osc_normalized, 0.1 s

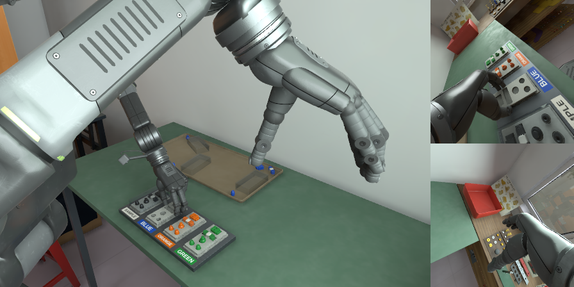R 580 -179 472, 0 0 -100, 100 0 0, 96, tips 15 -12 123, 21 106 124, 4 106 125, -13 107 122, -28 104 102. L 257 288 29, 1 -1 -100, -80 60 -2, 46, tips 15 -16 125, 24 -77 126, 6 -78 125, -10 -43 56, -22 -41 51. Base. Camera 529 -522 661, -14 88 -45, 99 14 -3

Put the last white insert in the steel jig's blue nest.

[0.000, 0.000, 0.000, 0.000, 0.000, 0.000, -1.00, 0.000, 0.000, 0.000, 0.000, 0.000, 0.000, 0.000, 0.000, 0.000, 0.000, 0.000, 0.000, 0.000, 0.000, 0.000, 0.000, 0.000, 0.000, 0.000, 0.000, 0.000, -0.03, 0.000, 0.036, 0.000, 0.001, -0.025, 0.000, 0.000, -0.025, -0.001, 0.000, 0.000, 0.000, 0.000, 0.000, 0.000, 0.000, 0.000, 0.000]
